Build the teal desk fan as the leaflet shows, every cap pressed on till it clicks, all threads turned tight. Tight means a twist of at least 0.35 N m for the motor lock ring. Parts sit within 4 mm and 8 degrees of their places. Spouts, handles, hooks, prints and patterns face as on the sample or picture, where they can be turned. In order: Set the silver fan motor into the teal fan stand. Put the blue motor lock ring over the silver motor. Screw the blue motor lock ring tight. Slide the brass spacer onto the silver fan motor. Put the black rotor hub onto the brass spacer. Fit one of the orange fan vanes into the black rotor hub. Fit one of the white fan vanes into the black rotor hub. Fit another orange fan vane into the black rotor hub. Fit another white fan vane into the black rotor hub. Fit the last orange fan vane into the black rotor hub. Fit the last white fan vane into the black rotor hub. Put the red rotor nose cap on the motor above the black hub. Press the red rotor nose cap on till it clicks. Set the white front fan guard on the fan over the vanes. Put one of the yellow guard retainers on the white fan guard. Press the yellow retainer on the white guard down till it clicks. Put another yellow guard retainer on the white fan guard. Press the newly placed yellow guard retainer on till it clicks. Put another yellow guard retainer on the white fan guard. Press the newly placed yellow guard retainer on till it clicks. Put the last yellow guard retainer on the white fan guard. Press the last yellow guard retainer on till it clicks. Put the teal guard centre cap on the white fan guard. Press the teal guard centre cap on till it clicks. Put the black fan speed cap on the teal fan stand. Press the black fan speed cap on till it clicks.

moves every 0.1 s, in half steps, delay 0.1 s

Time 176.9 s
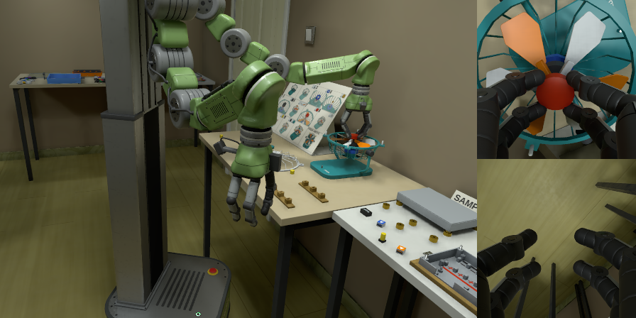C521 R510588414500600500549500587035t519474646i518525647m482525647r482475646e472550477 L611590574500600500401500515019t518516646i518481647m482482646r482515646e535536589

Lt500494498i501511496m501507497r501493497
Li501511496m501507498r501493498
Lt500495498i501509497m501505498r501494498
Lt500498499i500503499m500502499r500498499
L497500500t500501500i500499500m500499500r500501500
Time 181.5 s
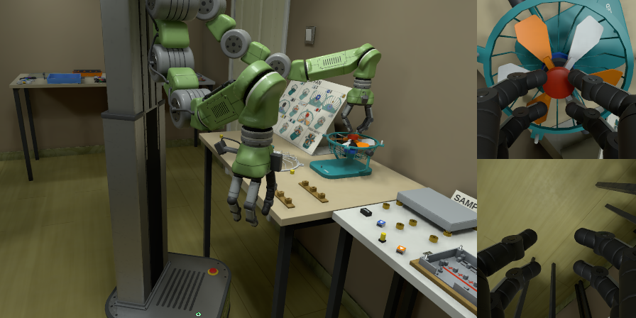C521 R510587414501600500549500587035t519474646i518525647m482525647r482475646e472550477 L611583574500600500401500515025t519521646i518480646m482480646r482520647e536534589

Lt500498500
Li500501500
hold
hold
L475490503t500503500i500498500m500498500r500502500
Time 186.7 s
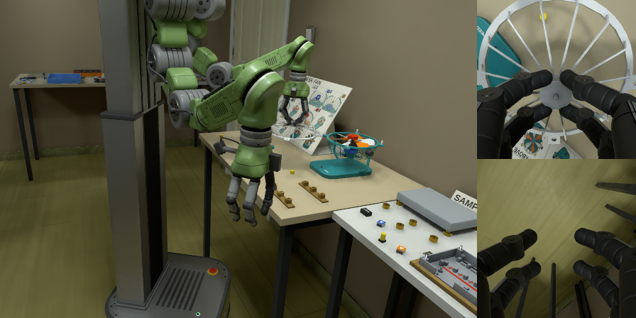C521 R510588414500600500549500587035t519474646i518525647m482525647r482475646e473550476 L563576575499600501405499532006t519510645i518488646m482488645r482511645e491542596

L627458477498510499500
L634470487498508499500t499487494i500520490r500481490
L635480496500508497500
L633492504498510496500
L631502510498510496500
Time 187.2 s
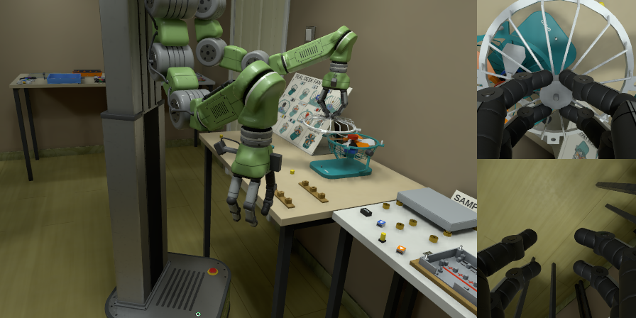C521 R510588414500600500549500587035t519474646i518525647m482525647r482475646e472551476 L594572572498600500408498539005t519509645i518489645m482488645r482511645e523532589

L607514515498508496500
L577524514499506494500
L540522511
L514508505
L500500503498500496500t499489495i500518492m500517492r500483492
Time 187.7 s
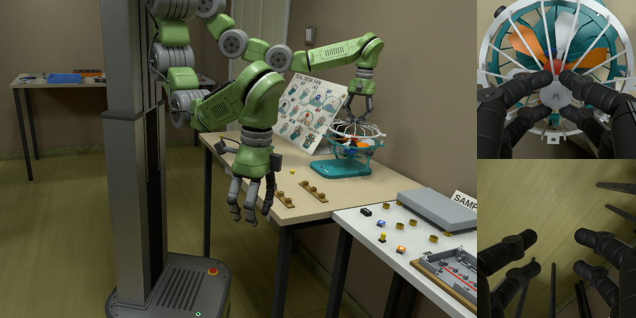C521 R510588414500600500549500587035t519474646i518525647m482525647r482475646e472551476 L611576574499600500410499543005t519509645i518489645m482488645r482511645e537527589

Lt499492497i500513495m500512495r500487495
hold
Li500513494
Lt499492496i500512494r500488494
Lt499493497i500512495m500511496r500488495
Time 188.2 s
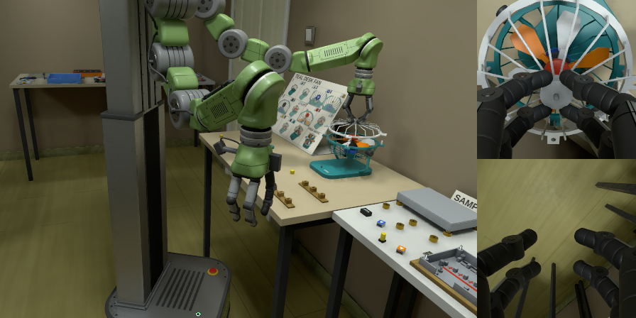C521 R510588414500600500549500587035t519474646i518525647m482525647r482475646e472550476 L612576574500600500410500543006t519510646i518488646m482488645r482511646e537528589

L500498503i500511495m500510496r500489495
hold
L498498503
hold
hold
L496512502
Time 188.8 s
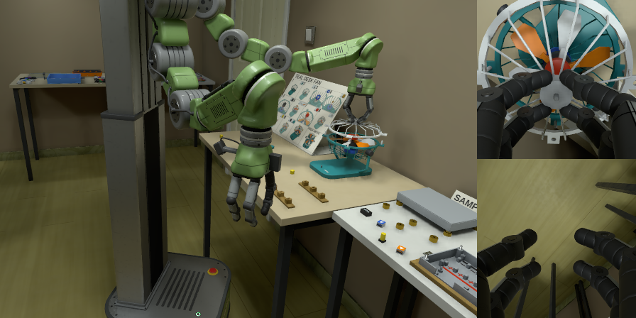C521 R510588414500600500549500587035t519474646i518525647m482525647r482475646e472550476 L612576574500600500410500543006t519510646i518488646m482488645r482511646e537528589

L496524502502498501500
L496528502
L498520503
L496520502
L496520502
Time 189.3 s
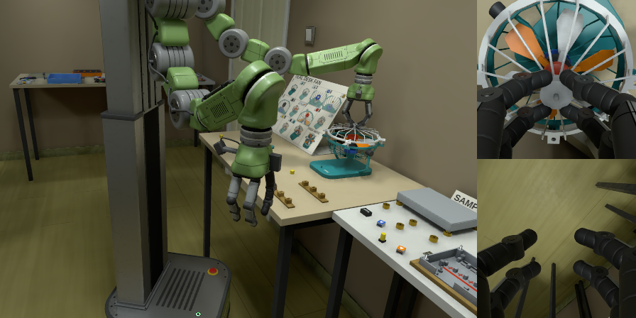C521 R510588414500600500549500587035t519474646i518525647m482525647r482475646e472550476 L611582575499600501410499543006t519510646i518488646m482488645r482511646e536530589

L496516502
hold
L499498502
hold
hold
hold
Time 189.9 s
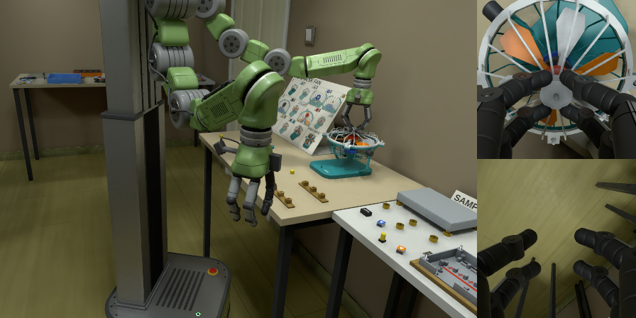C521 R510588414500600500549500587035t519474646i518525647m482525647r482475646e472550476 L611585574499600501410499543006t519510646i518488646m482488645r482512646e536531589

hold
L496496502
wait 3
L498500503t499495497i500510496m500509496r500490496
L498502503t499501499i500503499m500502499r500498499
Lt499508500i500494500m500494500r500506500
Lt499509501i500491501m500492501r500509501
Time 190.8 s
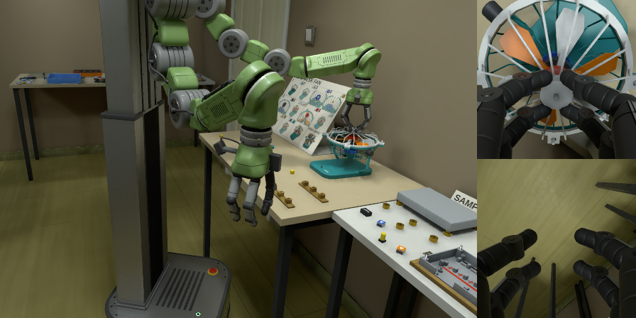C521 R510588414500600500549500587035t519474646i518525647m482525647r482475646e472550476 L611585574499600501410499543008t519512646i518488646m482487646r482513646e536531589

L498496503t499510501i500491501m500491501r500509501
L498492503t500505501i500492501m500493501r500506501
L499484502t500502500i500497500m500497500r500502500
L497476500t500499500i500500501m500500501
L497472500i500501500m500501500
